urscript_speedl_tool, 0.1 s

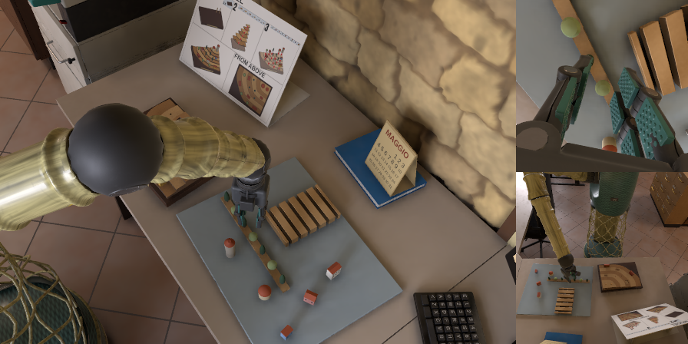R -21 1119 685, 0 100 1, 98 1 -19, 33. Base. Camera 1217, 0 81 59, 100 0 0

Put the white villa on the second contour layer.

speedl(in_tool([-0.057, 0.214, -0.002, -0.03, 0.03, 0.66]), a=5)
rq_move(181)
set_base([0.000, 0.000, 0.00])
